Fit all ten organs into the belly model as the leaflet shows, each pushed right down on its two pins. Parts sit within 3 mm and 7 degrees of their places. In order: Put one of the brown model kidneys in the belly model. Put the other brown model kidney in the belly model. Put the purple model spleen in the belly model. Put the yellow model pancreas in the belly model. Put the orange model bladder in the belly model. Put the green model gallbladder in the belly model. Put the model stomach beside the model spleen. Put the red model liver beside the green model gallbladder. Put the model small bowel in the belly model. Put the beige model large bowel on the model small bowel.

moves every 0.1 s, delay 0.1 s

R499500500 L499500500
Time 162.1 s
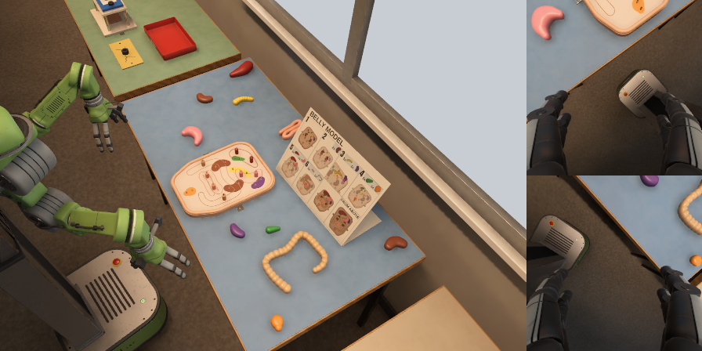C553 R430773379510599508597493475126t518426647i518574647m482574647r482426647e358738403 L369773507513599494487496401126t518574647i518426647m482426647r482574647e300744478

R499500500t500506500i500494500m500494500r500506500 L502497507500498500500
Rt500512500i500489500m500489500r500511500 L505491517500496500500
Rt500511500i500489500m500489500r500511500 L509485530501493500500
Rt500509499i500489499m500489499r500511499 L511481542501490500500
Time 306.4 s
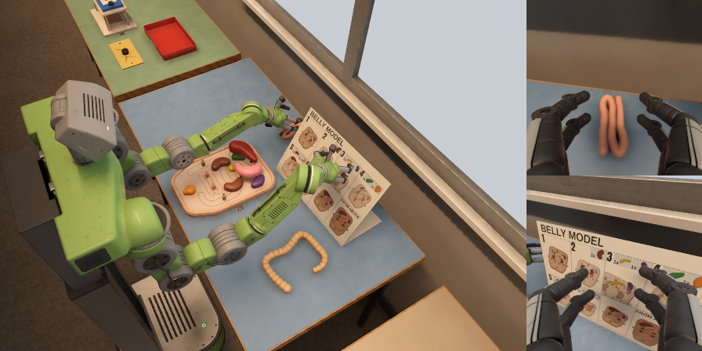C553 R563764461548558566581500441071t518456647i518543647m482538647r482462647e476773394 L535807560566557549560500420070t518543647i518457647m482457647r482543647e428778488

hold
hold
R498499500
hold
R499500501
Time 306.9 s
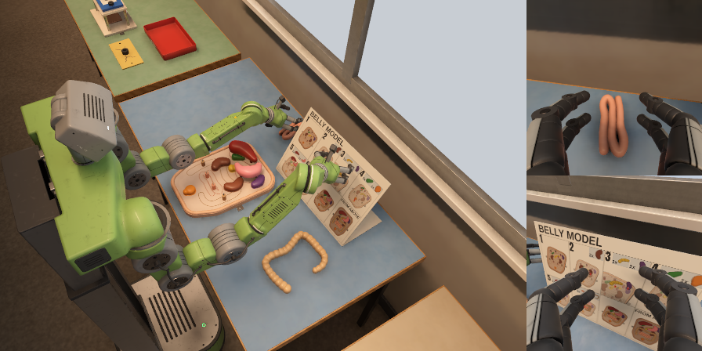C553 R564764461548558565580500440071t518456647i518543647m482538647r482462647e476773394 L535807560566557549560500420070t518543647i518457647m482457647r482543647e428778488

R498500502
hold
hold
R499499500
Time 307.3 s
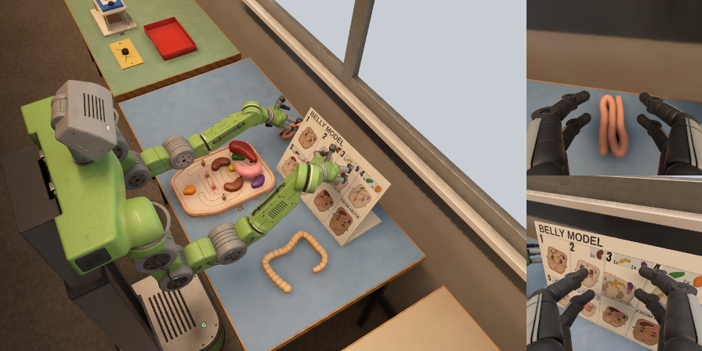C553 R563765462548558565580500440071t518456647i518543647m482538647r482462647e476773394 L535807560566557549560500420070t518543647i518457647m482457647r482543647e428778488

hold
L500500500
L502506503
L504514505
L505523507
L505527506
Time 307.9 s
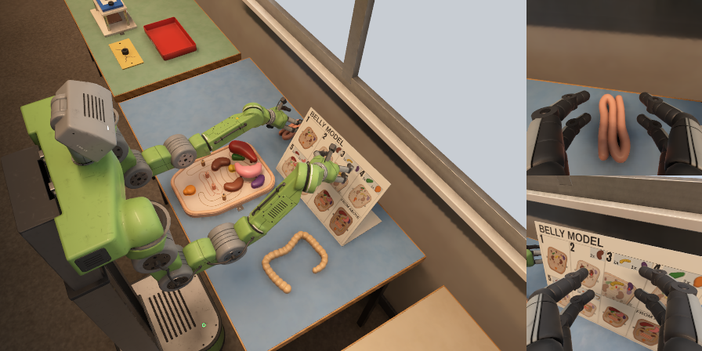C553 R563765462548558565580500440071t518456647i518543647m482538647r482462647e476773394 L537812561566558549560500420070t518543647i518457647m482457647r482543647e430778489

L502525503
L500520501
L498512500
hold
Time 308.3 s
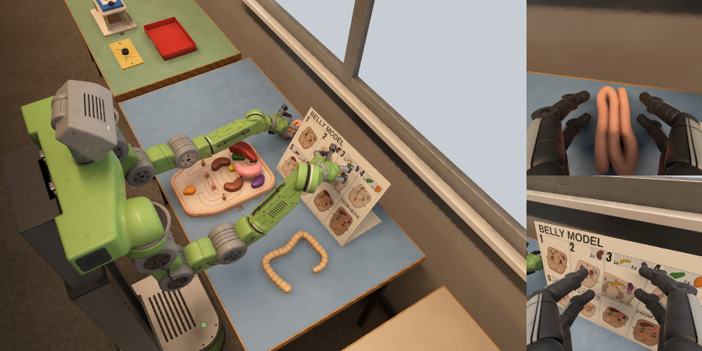C553 R563765462548558565580500440071t518456647i518543647m482538647r482462647e476773394 L538822563565558549560500420070t518543647i518457647m482457647r482543647e431780491

hold
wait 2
Lm500514500r500485500
hold
L499499499m500514500r500486500
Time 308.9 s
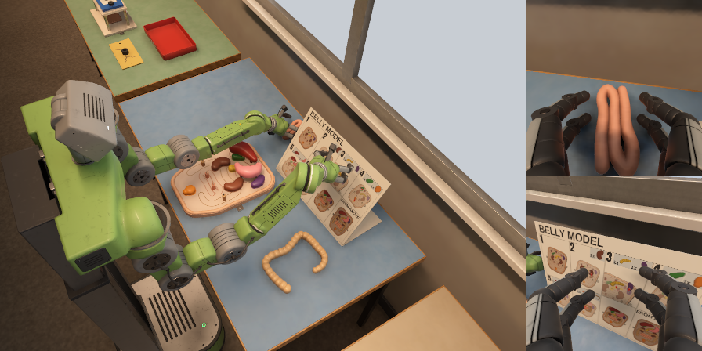C553 R563765462548558565580500440071t518456647i518543647m482538647r482462647e476773394 L538822563566557549560500420070t518543647i518457647m482459647r482541647e431780491

Lm500508500r500491500
Lm500513499r500486498
Lm500514498r500485497
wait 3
L499490499
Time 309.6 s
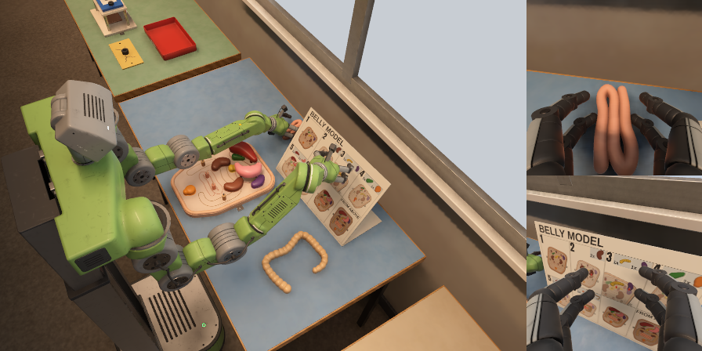C553 R563765462548558565580500440071t518456647i518543647m482538647r482462647e476773394 L538822563566557549560500420070t518543647i518457647m482468648r482532648e431780490

L499481499
L500471500
L499468499
L499471499
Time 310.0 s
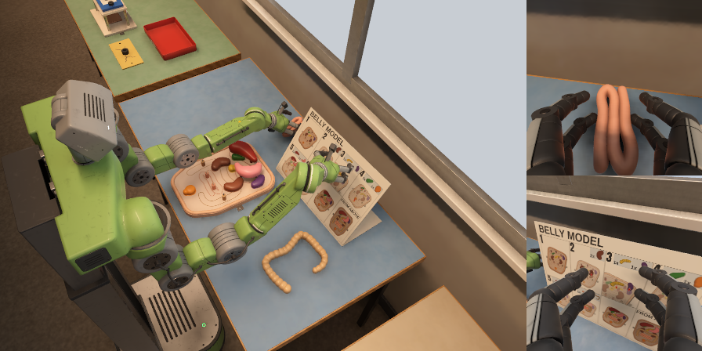C553 R563765462548558565580500440071t518456647i518543647m482538647r482462647e476773394 L538816563566558549560500420070t518543647i518457647m482468648r482532648e431778490

L499479499
L499488500
hold
hold
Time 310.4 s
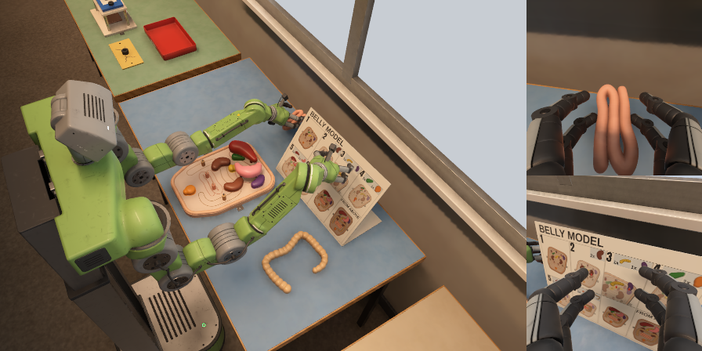C553 R563765462548558565580500440071t518456647i518543647m482538647r482462647e476773394 L538807563566557549560500420070t518543647i518457647m482468648r482531648e431775490

hold
B498502500
B492508500
B484516499
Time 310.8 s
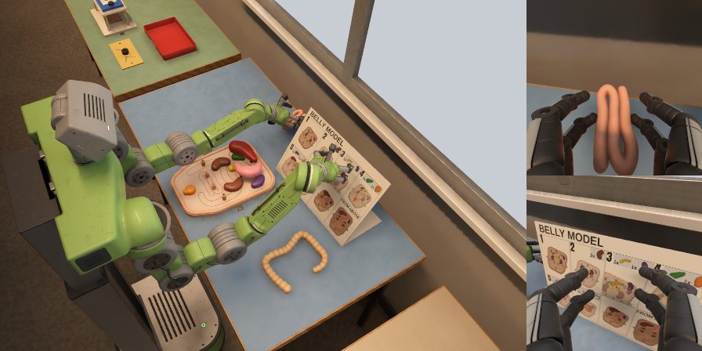C553 R563765462548558565580501440071t518456647i518543647m482538647r482462647e476773394 L537807563565558549560500420070t518543647i518457647m482468648r482531648e431775490

B475525499
B468533500
B462539500
B458543499
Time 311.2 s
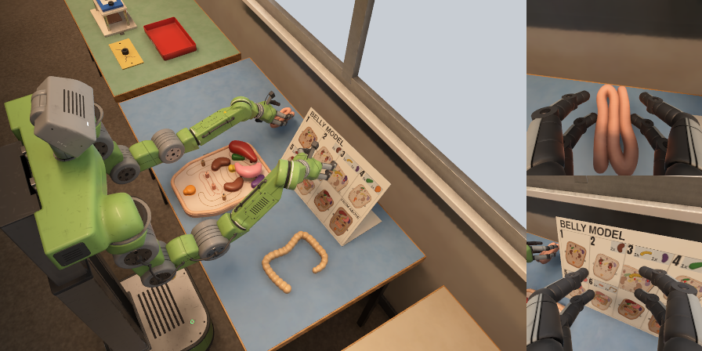C553 R547765466548558565580501440071t518456647i518543647m482538647r482462647e462773398 L522807567566557549560500420070t518543647i518457647m482468648r482531648e417776494

B455546499
B455547499
B456546499
B458543500
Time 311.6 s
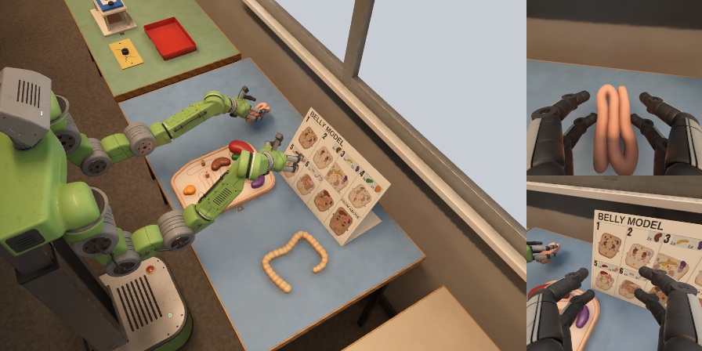C553 R521764474549558565580500440071t518456647i518543647m482538647r482462647e437773406 L496807575566557549559500420070t518543647i518457647m482468648r482531648e392775502

B462538500
B468533500
B475526499
B483517500
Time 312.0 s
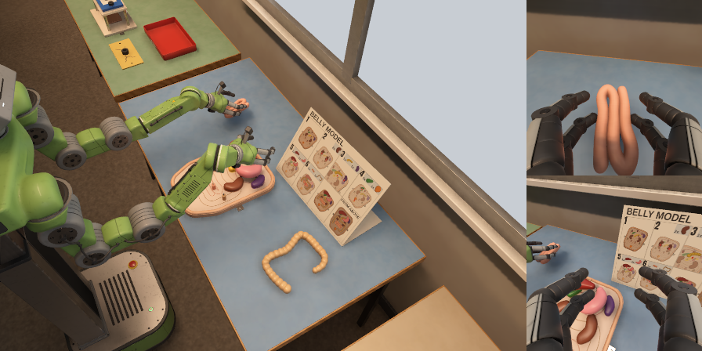C553 R499764481549558565580500440071t518456647i518543647m482538647r482462647e414773413 L474807582566557549559500419070t518543647i518457647m482468648r482531648e370775509

B492508500
hold
hold
hold
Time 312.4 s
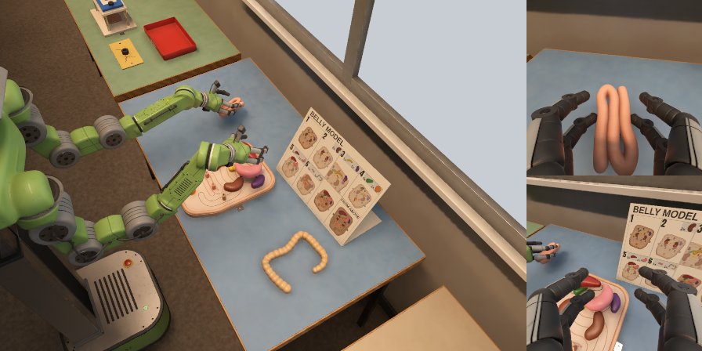C553 R496765482549558565580500440071t518456647i518543647m482538647r482462647e408773414 L471807582566557548559500419070t518543647i518457647m482468648r482531648e364775511

hold
hold
hold
hold
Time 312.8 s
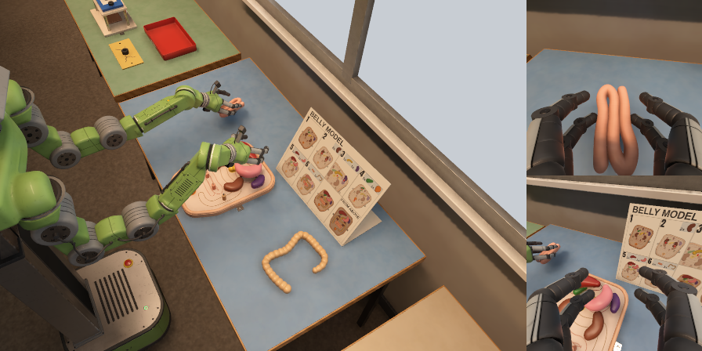C553 R496764481549558565580500440071t518456647i518543647m482538647r482462647e408773414 L471807582566557549559500419070t518543647i518457647m482468648r482531648e364776511

hold
hold
L503488493500504500500
L507478485500508500500
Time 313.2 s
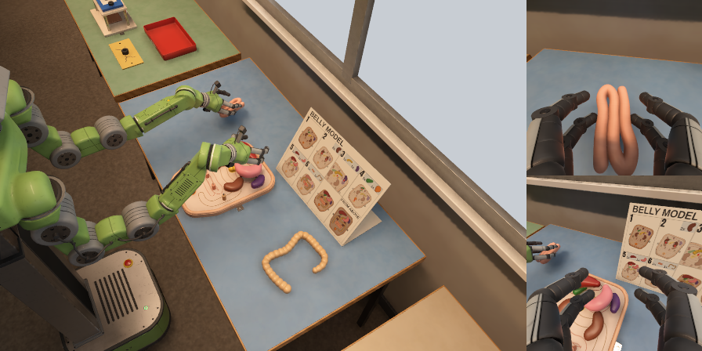C553 R496765481549558565580500440071t518456647i518543647m482538647r482462647e408773414 L471807582566558548559500419070t518543647i518457647m482467648r482531648e364775511

L513475471500515500500
L518479458500522500500
L518482449500527500500
L516486445500529500500
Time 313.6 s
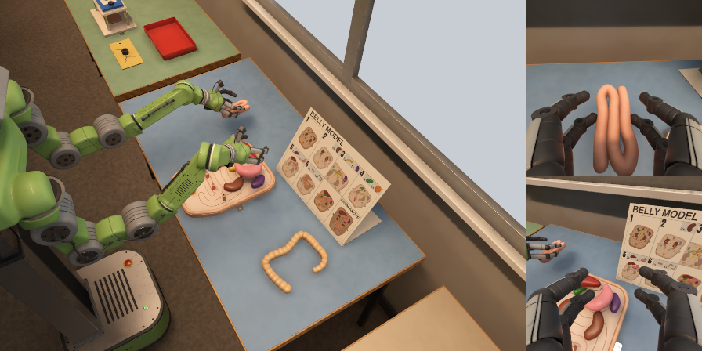C553 R496765481549558565580500440071t518456647i518543647m482538647r482462647e408773414 L478797568576557530537500407070t518543647i518457647m482467648r482531648e364773510

L511490443500529500500
L506492442499529499500
L500494441499530500500
L496495441499530500500
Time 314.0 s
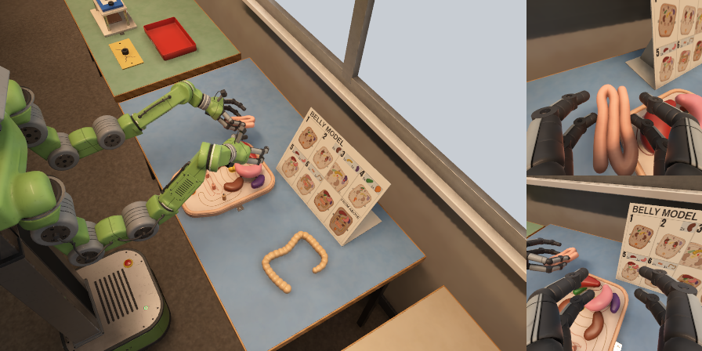C553 R496765481549558565580500440071t518456647i518543647m482538647r482462647e408773414 L482794543582557497496500400070t518543647i518457647m482467648r482531648e364772508

L490498441499530500500
L485499442499530500500
L480500445500530500500
L475502447500531500500
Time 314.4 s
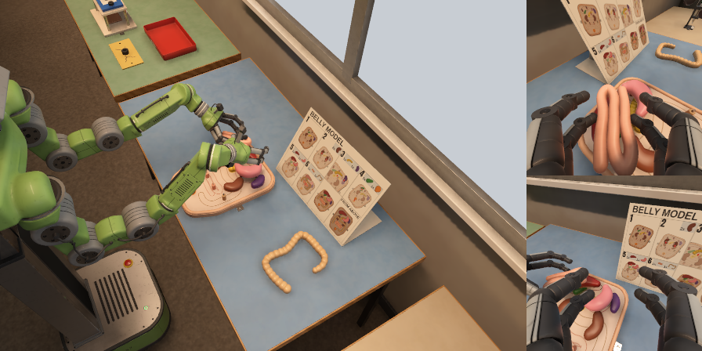C553 R496765481549558565580500440071t518456647i518543647m482538647r482462647e408773414 L477793517573557463455501411070t518543647i518457647m482467648r482531648e363772505

L470504449499531500500
L465507452499531501500
L462511458499530501500
L463516465499528501500
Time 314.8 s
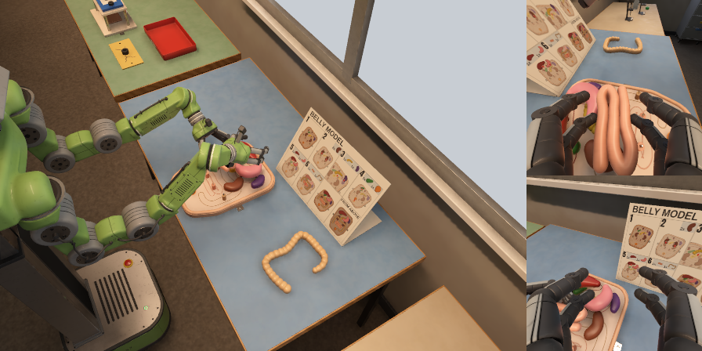C553 R496765481549558565580500440071t518456647i518543647m482538647r482462647e408773414 L463795496551557436421501438070t518543647i518457647m482467648r482531648e362772503

L474521477499520501500
L486522489499510501500
L494515497499504501500
L497505499500502500500
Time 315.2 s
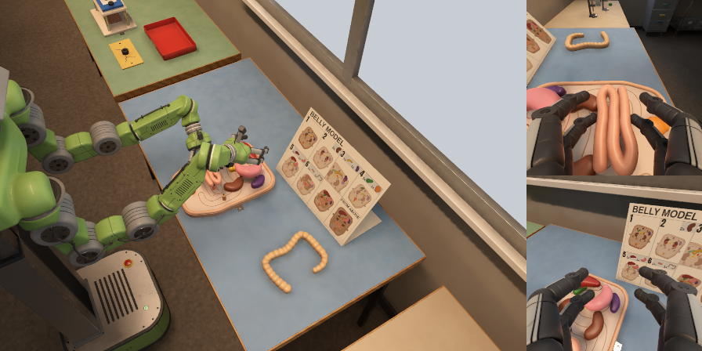C553 R496765481549558565580500440071t518456647i518543647m482538647r482462647e408773414 L454804487535557425409500458070t518543647i518457647m482467648r482531648e362773502

hold
hold
L499499500
hold
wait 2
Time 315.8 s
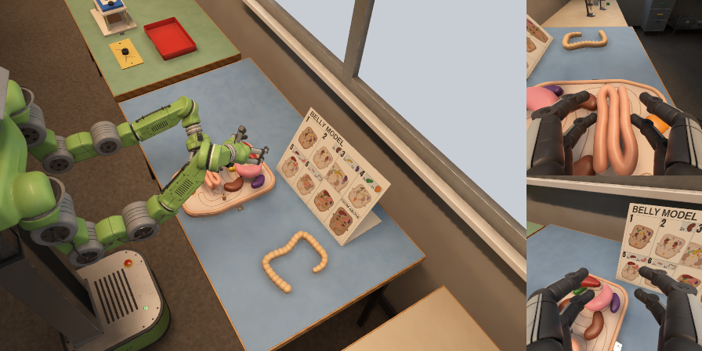C553 R496765481549558565580500440071t518456647i518543647m482538647r482462647e408773414 L454805487534557425409500459070t518543647i518457647m482467648r482531648e362774502

L499499500
L498499501
hold
L499499500
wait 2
L498502500500498500500
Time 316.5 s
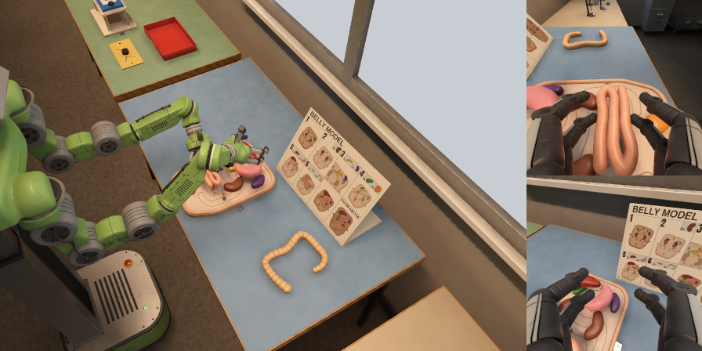C553 R496765481549558565580500440071t518456647i518543647m482538647r482462647e408773414 L454805488534557425409500459070t518543647i518457647m482467648r482531648e362774502

L498505500500497500500
L498507499
L499506499
L499507500
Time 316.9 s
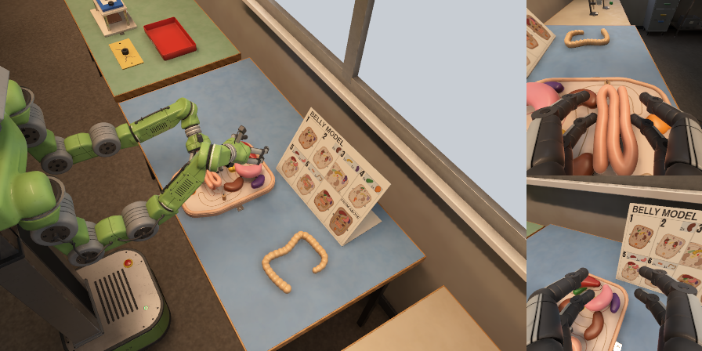C553 R496765481549558565580500440071t518456647i518543647m482538647r482462647e408773414 L453807488536557426410500457070t518543647i518457647m482467648r482531648e361775501

L499506500
L499505500
L499503500
hold
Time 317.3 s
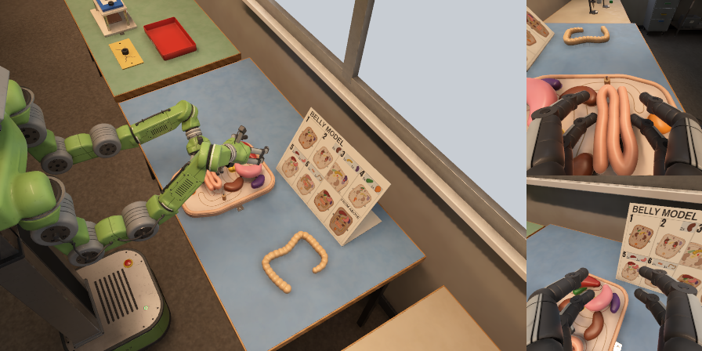C553 R496765481549558565580500440071t518456647i518543647m482538647r482462647e408773414 L454810488535557426410500457070t518543647i518457647m482467648r482531648e361776501

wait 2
Lm500494500r500506500
Lm500491500r500509500
Lm500488500r500511500
L499500499m500494500r500506500
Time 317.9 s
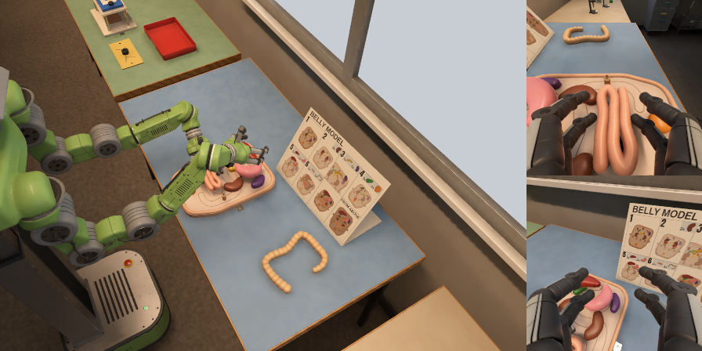C553 R496765481549558565580500440071t518456647i518543647m482538647r482462647e408773414 L454810488535557426410500457070t518543647i518457647m482464648r482535648e361776501

Lm500501499r500499499
Lm500504499r500496499
Lm500504499r500496499
hold
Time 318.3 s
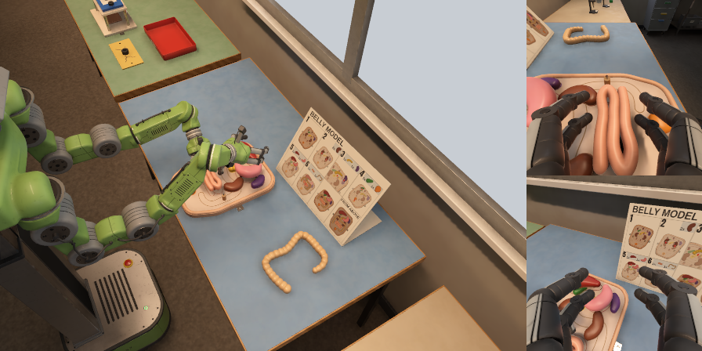C553 R496765481549558565580500440071t518456647i518543647m482538647r482462647e408773414 L454810487535557426410500457070t518543647i518457647m482460647r482539647e361776501

hold
R505504491497502502500t500506500i500495500m500495500r500505500 L498486500r500499500
R512511482493504505500t500511500i500489500 L500474503499498500500
R518517471490506508500t500512500i500488500m500495500r500505500 L509472515500491500500
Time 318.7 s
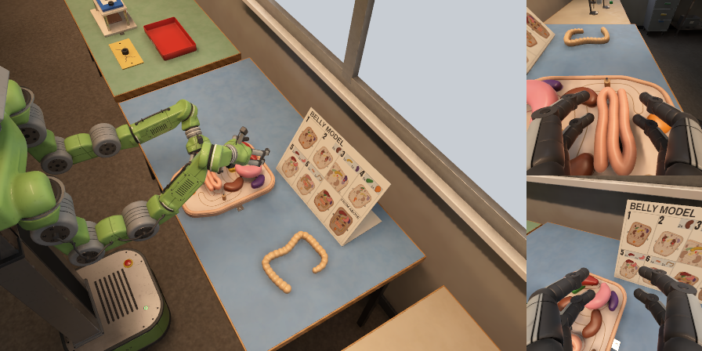C553 R497766479548561562579500438066t518459647i518541647m482536647r482464647e409772414 L454806488536557426410500456070t518543647i518457647m482462647r482537647e361776501

R522521463487507510500t500501500i500499499r500503499 L518477529500483500500
R522523458486508512500t500508498i500488497m500484496r500516496 L522482540500477500500
R520524456486508513500t500502500i500497500m500497500r500503500 L521489547500474500500
R516524453487508513500t500508499i500489498m500491498r500508499 L518493551501473500500
